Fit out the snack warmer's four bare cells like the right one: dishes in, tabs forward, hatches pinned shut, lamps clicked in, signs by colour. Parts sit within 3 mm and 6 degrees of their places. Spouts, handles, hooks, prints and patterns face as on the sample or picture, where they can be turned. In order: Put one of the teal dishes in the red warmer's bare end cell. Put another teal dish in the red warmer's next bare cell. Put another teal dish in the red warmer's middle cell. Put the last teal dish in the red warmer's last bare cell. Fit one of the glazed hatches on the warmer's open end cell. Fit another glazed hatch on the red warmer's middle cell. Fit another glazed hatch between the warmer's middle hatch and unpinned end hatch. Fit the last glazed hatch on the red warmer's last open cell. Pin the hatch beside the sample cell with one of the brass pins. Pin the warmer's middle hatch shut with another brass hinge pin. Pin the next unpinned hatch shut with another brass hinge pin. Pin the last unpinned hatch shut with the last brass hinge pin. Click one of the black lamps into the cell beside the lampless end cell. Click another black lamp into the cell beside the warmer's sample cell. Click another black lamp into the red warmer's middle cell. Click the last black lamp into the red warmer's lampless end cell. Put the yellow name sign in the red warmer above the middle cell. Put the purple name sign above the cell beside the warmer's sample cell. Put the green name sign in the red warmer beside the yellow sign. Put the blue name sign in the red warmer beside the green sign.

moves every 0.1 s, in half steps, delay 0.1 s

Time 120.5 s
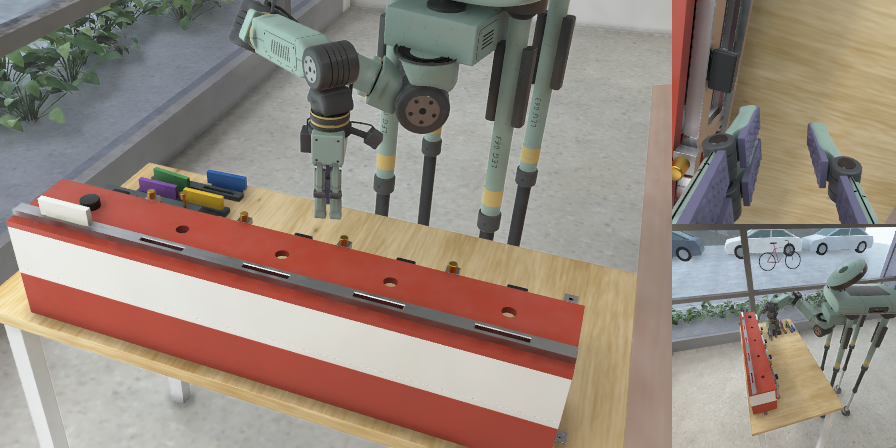C534 R501676523501600500517500598034e469629607

R394526572503578501500e515502596
R391526571501578502500e520502590
R393526570501578502500
R395524569501578502500e514520568
R391526571501578502500e507538560
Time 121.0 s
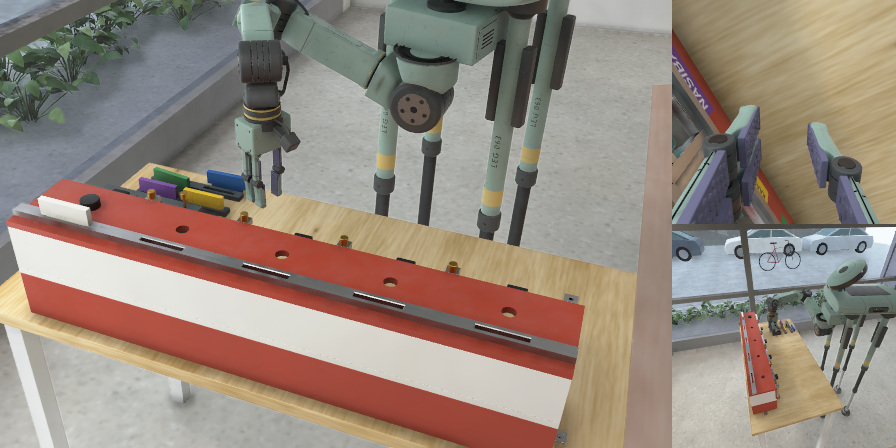C534 R473683542501600500578499563034e473631632

R391526571501578502500
R393526570501578502500
R396524568501574502500
R404524562501568502500
R423518550501556502500
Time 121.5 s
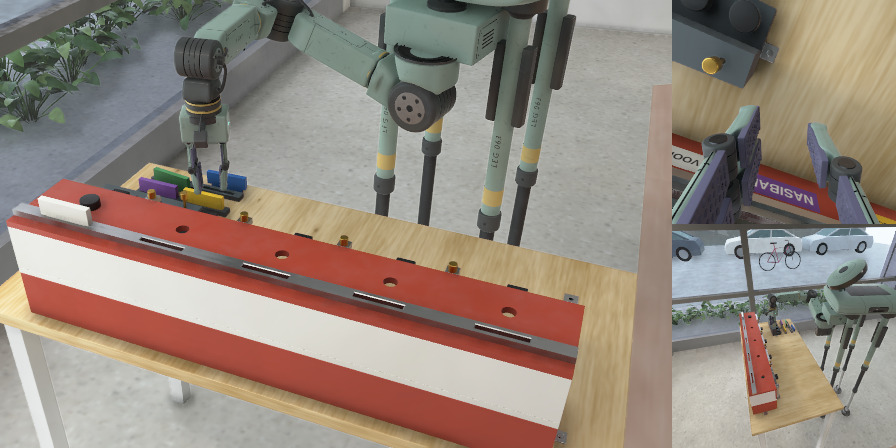C534 R445689561501600500600499496034e476636645

R444512535501542502500
R465508524499526503500
R485504510499510503500
hold
hold
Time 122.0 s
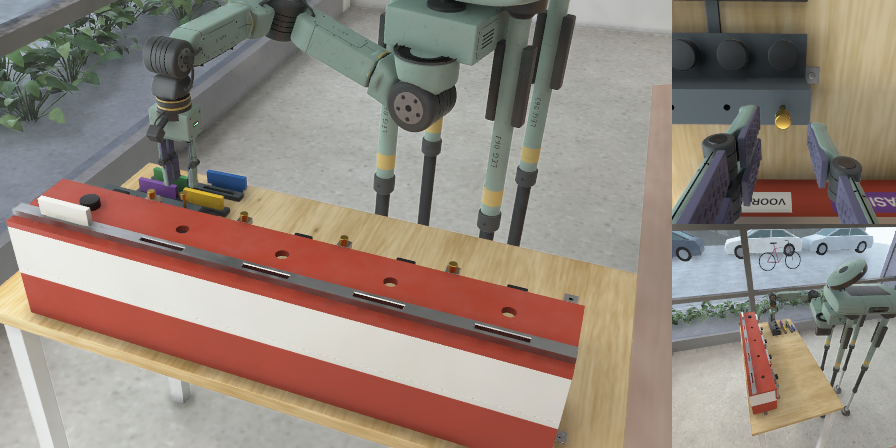C534 R432693570500600500593500464034e477637648

hold
R501506497
R501516497
R501528497
R501536497
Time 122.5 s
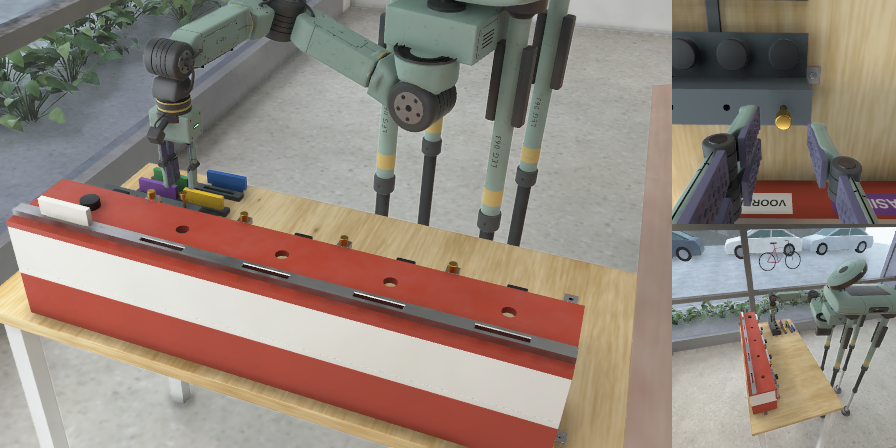C534 R432694570500600500593500464034e477638648

R501532497
R500522500500500500466
R500512500
R500506500
hold
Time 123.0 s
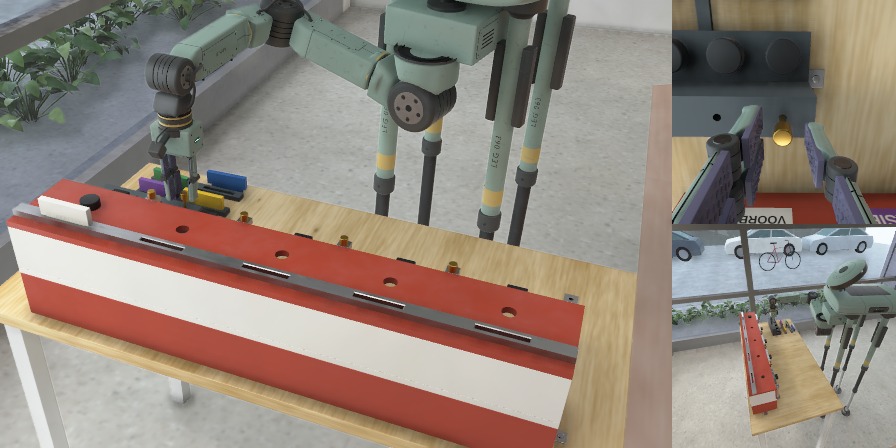C534 R432701569500600500593500464027e476641648

hold
hold
R500486500
R500470500
R500444500
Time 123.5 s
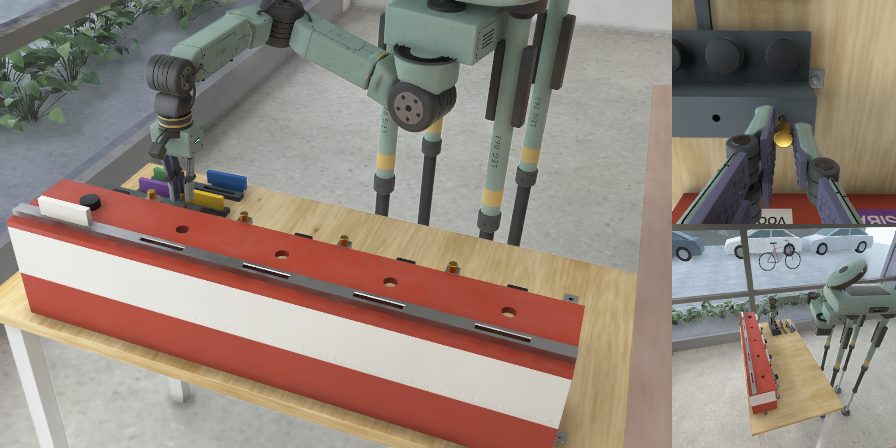C534 R432700569500600500593500464012e476640648

R500426500
R500412500
R502418499
R510428493502494499500
R525446483502486499500e497494488
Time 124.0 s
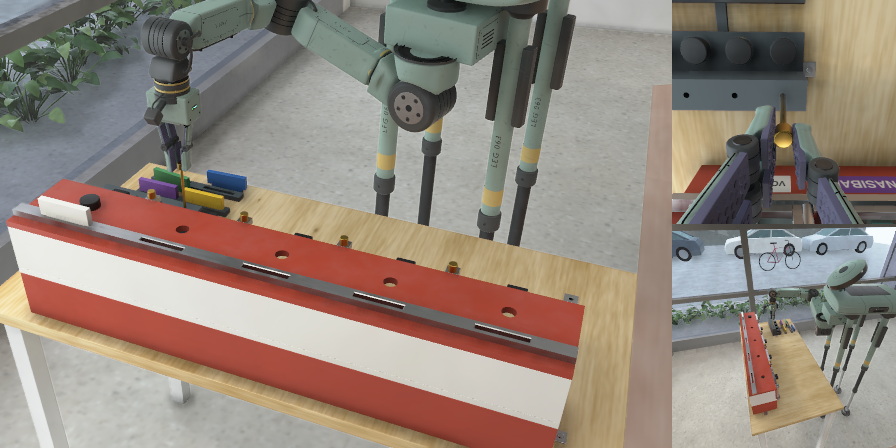C534 R432682569500600500593500464012e478632646

R552458467500472500500e488514489
R577468450500458500500
R598472438500446500500
R608476432500440500500
R612480429500438500500
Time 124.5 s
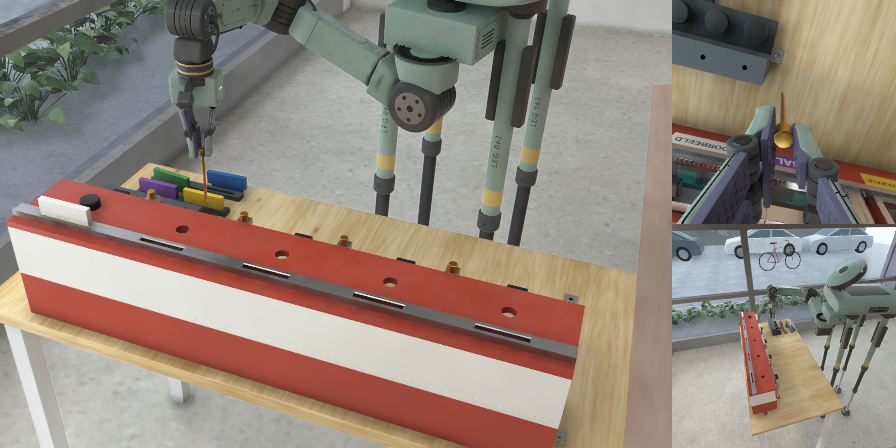C534 R448671559499600500600501493012e476631642

R613480428501438497500
R615480427501436497500
R612480429499438498500
R612480429499438498500
R615478427499436498500
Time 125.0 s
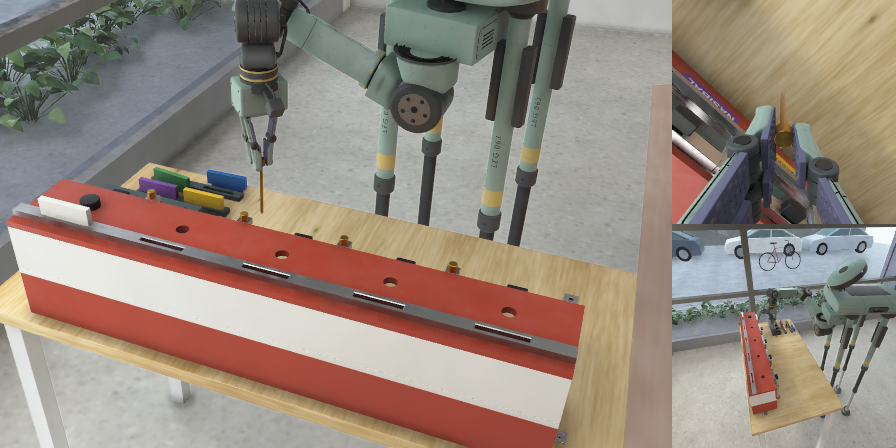C534 R477665541499600500588501548012e472629628

R613480428499438498500
R613480428499438498500
R612480429500438500500
R613478428500436500500
R612478429499440498500e526484386
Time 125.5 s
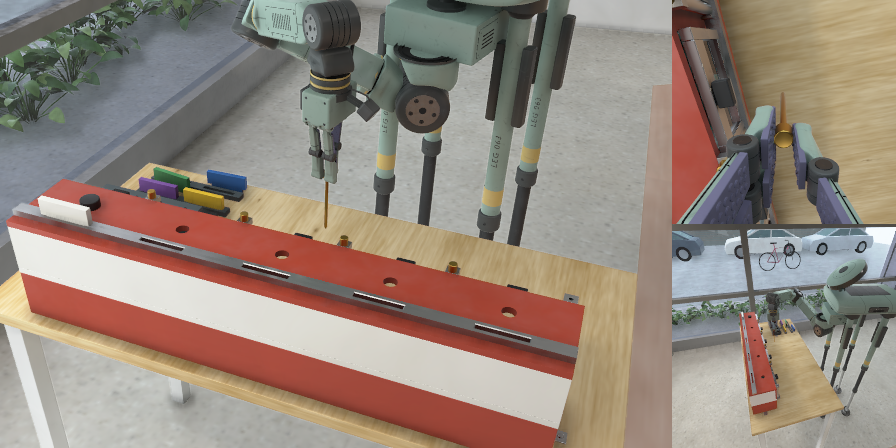C534 R507660522499600500548500588012e471625601

R613478428499438498500e537484383
R613480428499438498500e546488382
R610480428499438498500e554492386
R610480428499438498500
R613480428499438498500
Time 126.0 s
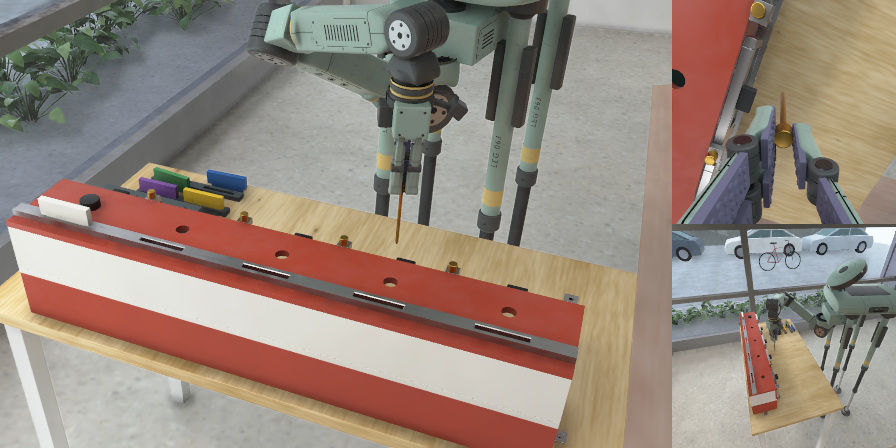C534 R536654504500600501493499600012e482621570

R610480430497440499500
R612480427497438499500
R610480428498438501500
R610480428497438499500
R610482428497438499500
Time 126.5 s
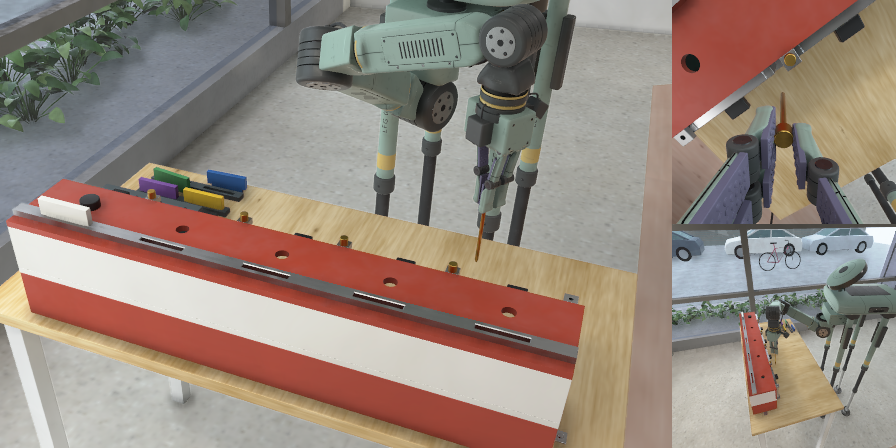C534 R565649485500600501441499581012e505621542

R605486431497442499500
R594492439497448499500
R575500450497458499500
R547510466497472499500
R527516479498484501500
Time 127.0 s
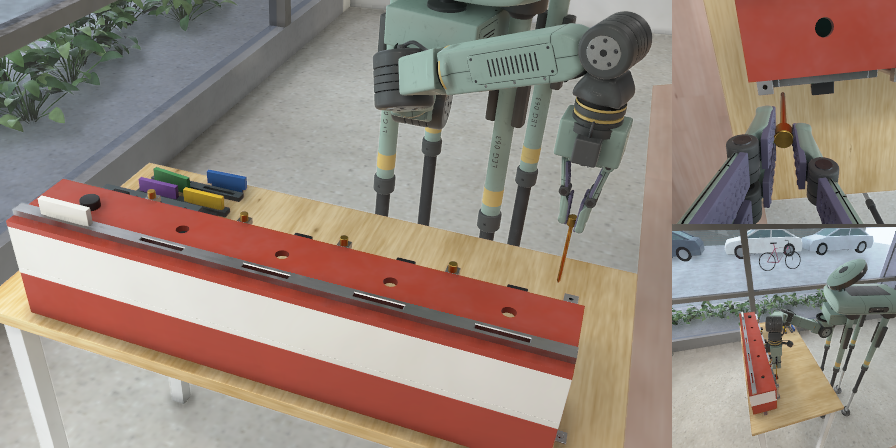C534 R591645469500600500410500543012e535623528

R509512489500494500500
hold
R497500499
R497500499
hold
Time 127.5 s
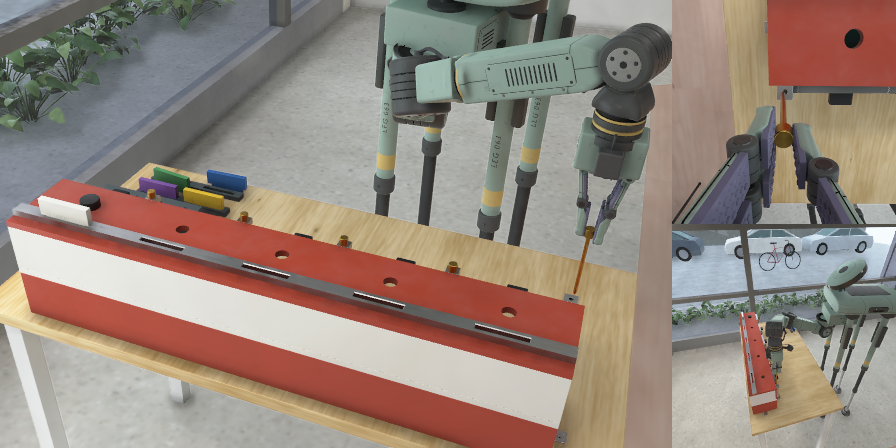C534 R595648466500600500407500536012e539624526

hold
R498508501
R498518501501500502500
R498526501
R500528500
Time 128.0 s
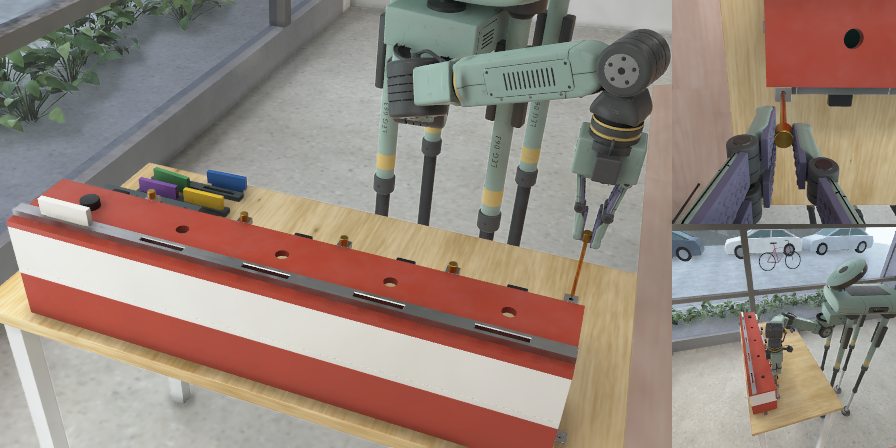C534 R595650466499600501407499536012e538625526

R500530500
R500536500
R500548500
R500560500
R500568500
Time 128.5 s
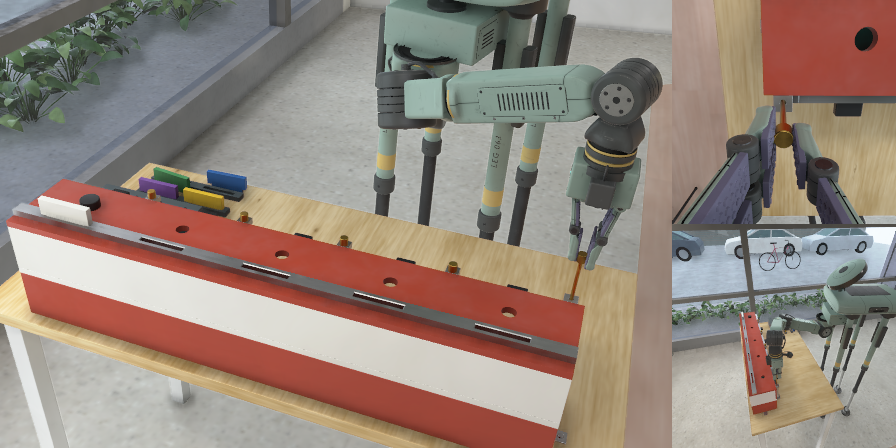C534 R595660467499600501407499536012e534629525

R500568500
R500554500
R500540500
R500528500
R500520500
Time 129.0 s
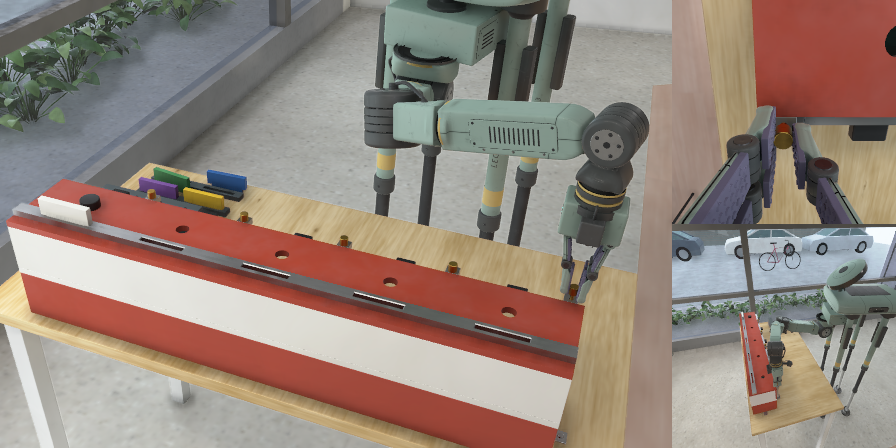C534 R595675466499600501407499536011e529636523

R500512500
hold
hold
R500500500500500500510
hold
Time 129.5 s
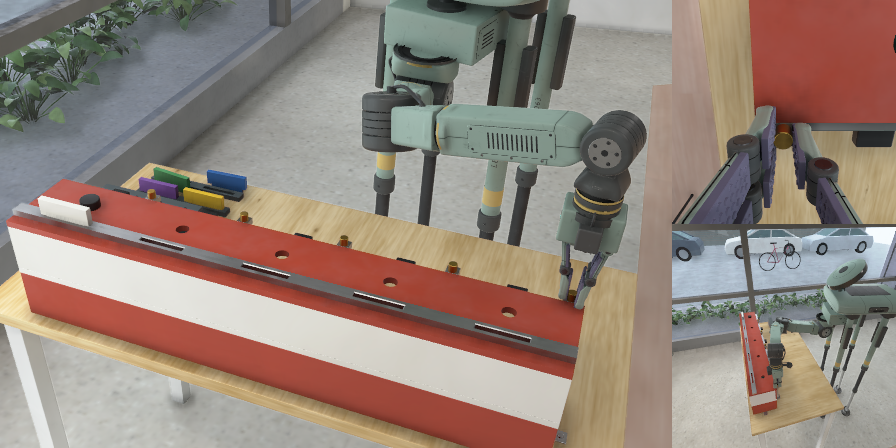C534 R595677467499600501407499536011e529638523

hold
hold
R500496500500500500512
R500486500
R498474501
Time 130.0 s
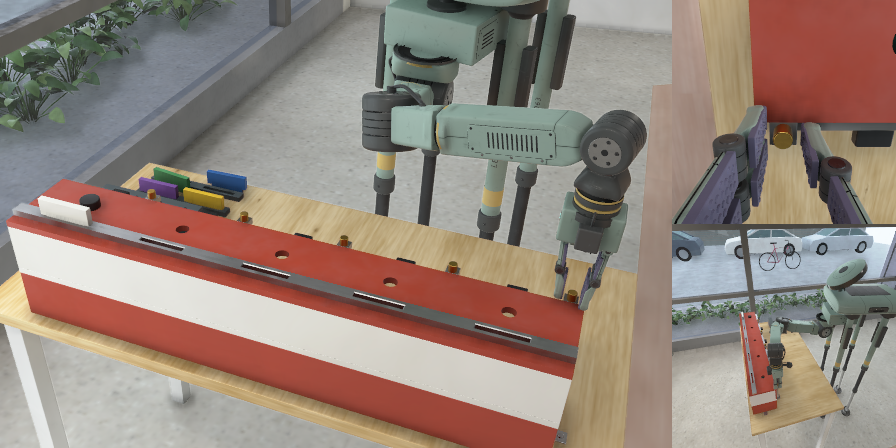C534 R595676467499600501407499536028e529637523

R492468506500506500500
R481466515500514500512
R461478536500528500500
R440492555500544500500
R420510571500558500500
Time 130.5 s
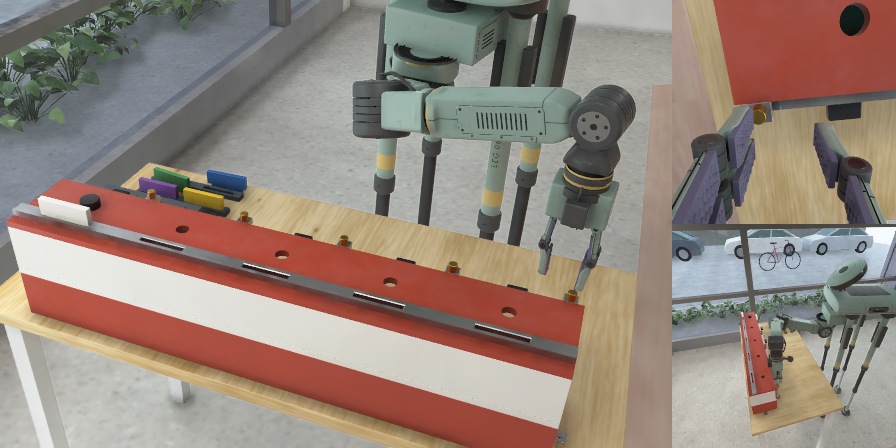C534 R589670472499600500413499549046e525633526

R408518582500566500500
R402522588501570502500
R404522587503570501500e397484587
R404524587502570499500
R402524588502570499500
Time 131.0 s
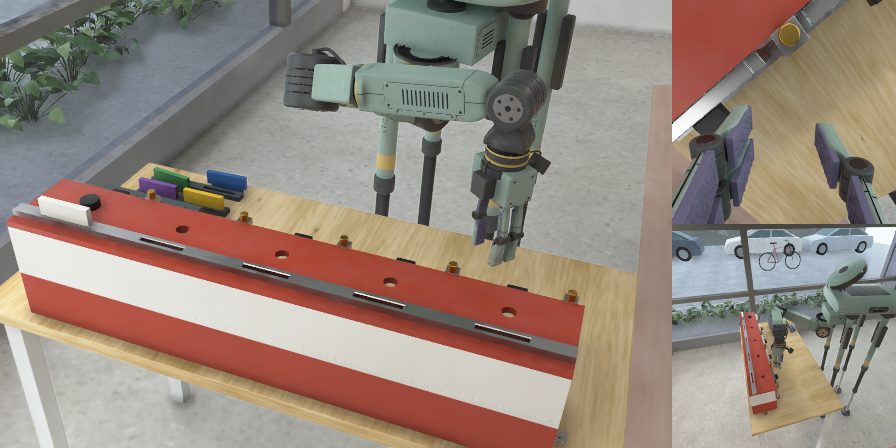C534 R566674493499600500456500590046e497631543

R402524591503572501500
R402524591503572501500
R405524588501570502500
R402524588501570502500e436528620
R402524588502572499500e441544624
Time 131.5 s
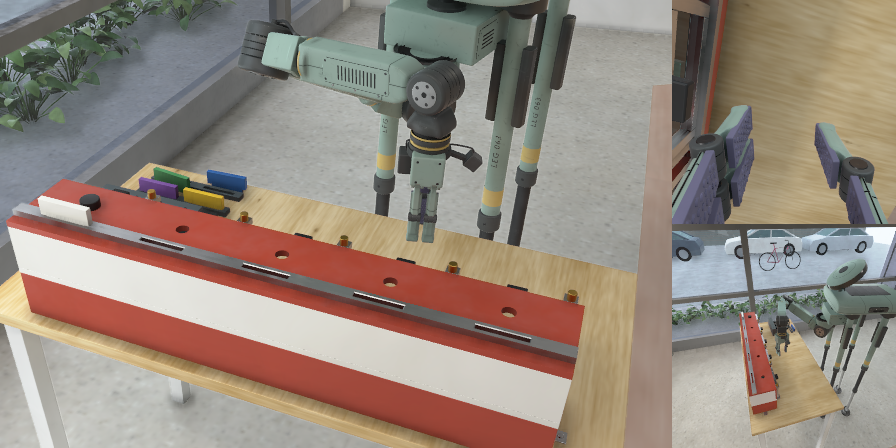C534 R541681516499600500517501599046e476629573

R401526589502572499500
R404524587503570501500
R402524588501570502500
R402524588500570500500
R402524588500570500500e523508656
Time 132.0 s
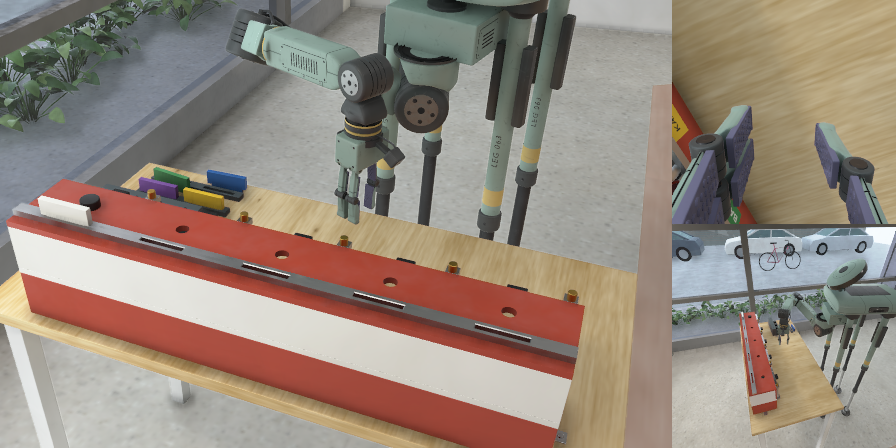C534 R516687538500600500572501569046e466636609

R400524584503570501500e536502650
R400524580503564501500e544508629
R397528577501562502500
R396528575501558502500
R391530571501556502500
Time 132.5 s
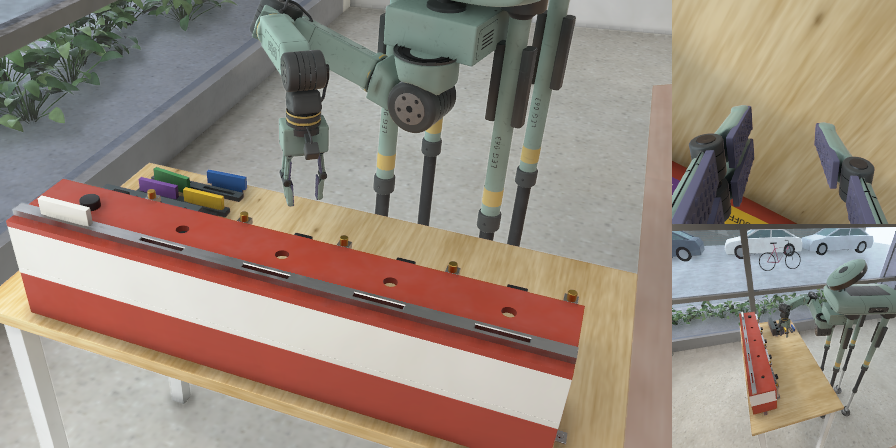C534 R490694560500600500599500517046e475640646

R388532566500552500500
R385534558501546502500
R385534551501540502500
R382536544501532502500
R383538534501524502500
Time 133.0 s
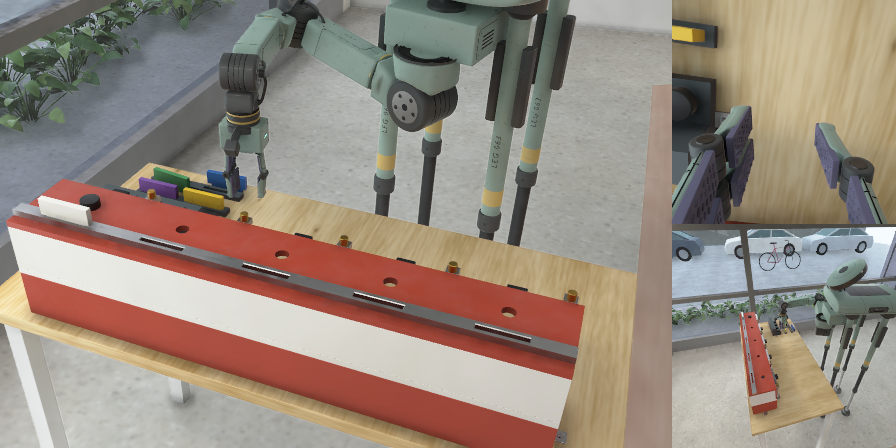C534 R460702576501600500597499474046e484647662

R393536524501516502500
R410530513499510503500
R436522505
R460514501
R482506498
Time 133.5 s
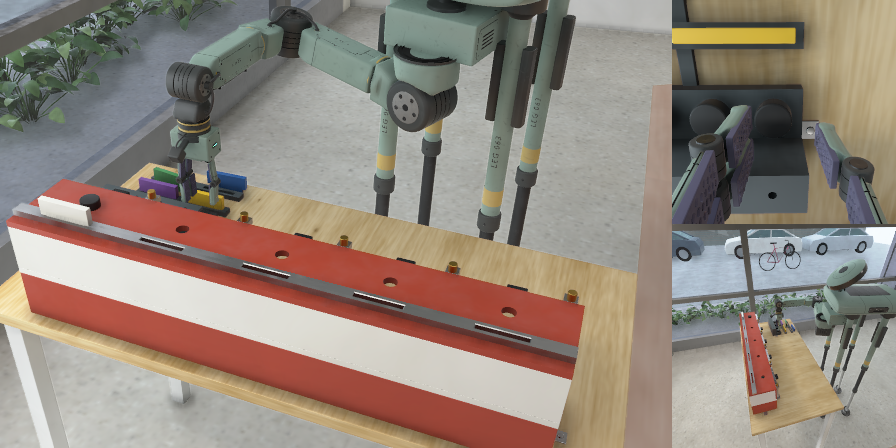C534 R438710581501600500593499463046e481652660

hold
hold
hold
R499508498
R499518498
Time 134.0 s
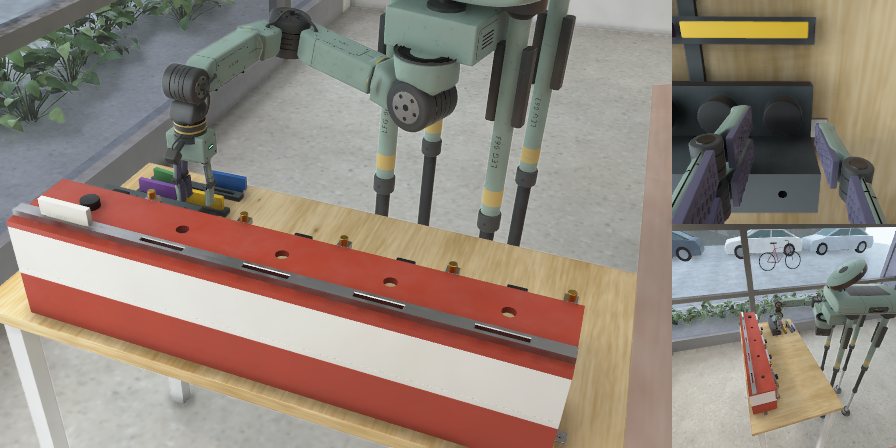C534 R436710581500600500593500464046e480652660

R499532498
R501540497
R502538499
R500528500500500500476
R498514501
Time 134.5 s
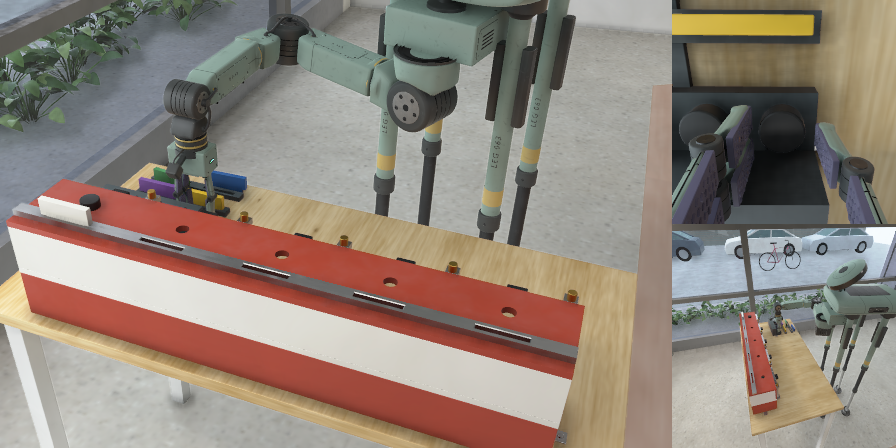C534 R436719580500600500593500464046e480656659

hold
R500502500
hold
hold
hold
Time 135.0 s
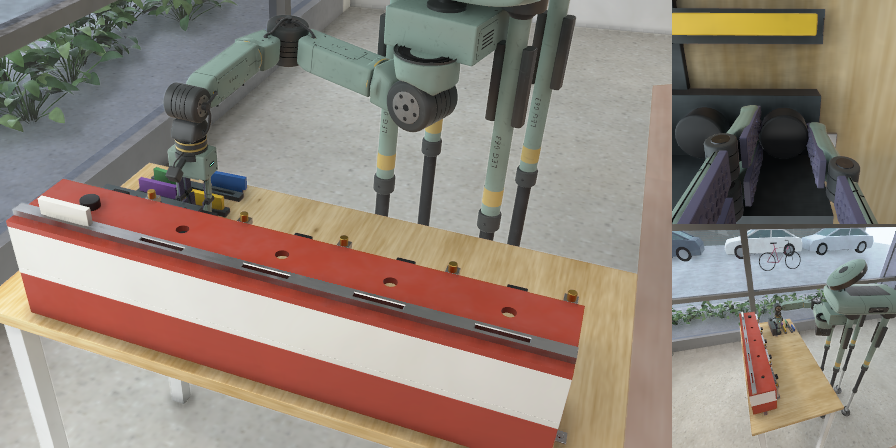C534 R436720580500600500593500464032e480657660

hold
R500488500
R500474500
R504452499500498500500
R512436499500492500500
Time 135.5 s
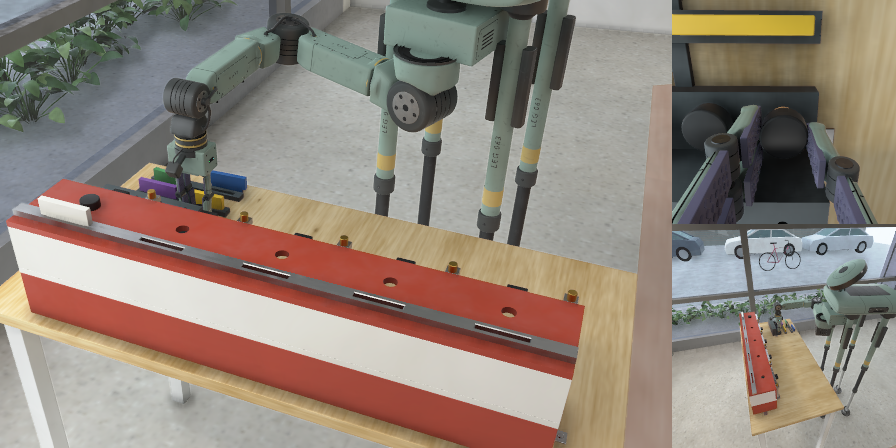C534 R436716580500600500593500464032e480655659

R534430496500478500500
R554434490502466499500
R569438477502454499500
R572442461502446499500
R576444441500438500500
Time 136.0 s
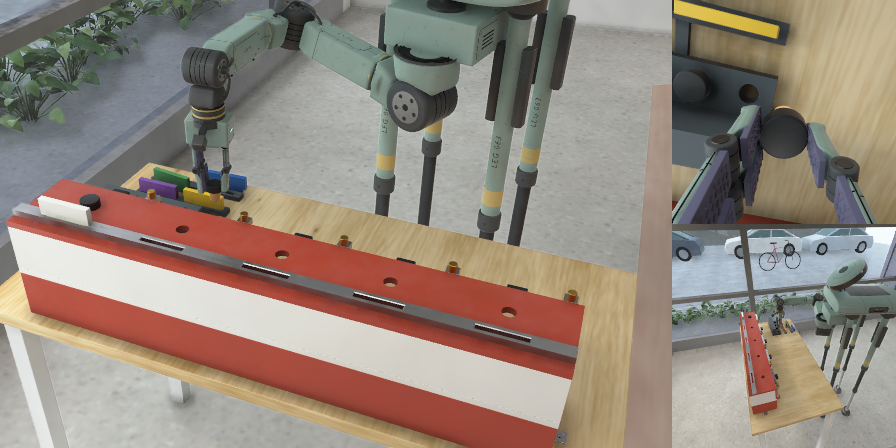C534 R448699577499600500600501491032e482647660

R577442424499432498500
R574442414501432497500
R574442406501430497500
R571444406500432500500
R570444404499432498500
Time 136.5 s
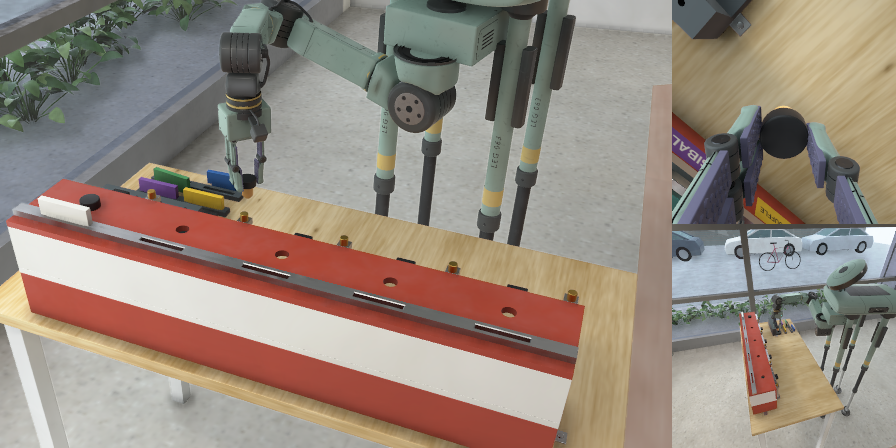C534 R467684556500600501587500549032e475641647

R568446401499432498500
R570448400499432498500
R570452400500432500500
R570454400498432501500
R573460400497432499500
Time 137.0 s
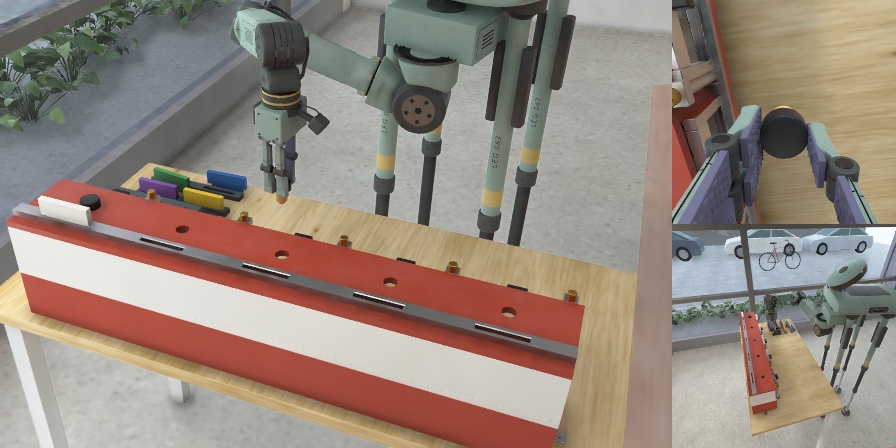C534 R486670530500600501542499591032e468635618

R576464398499430498500
R574472399500432500500
R576476398498432501500
R578484397497432499500
R579494399497434499500
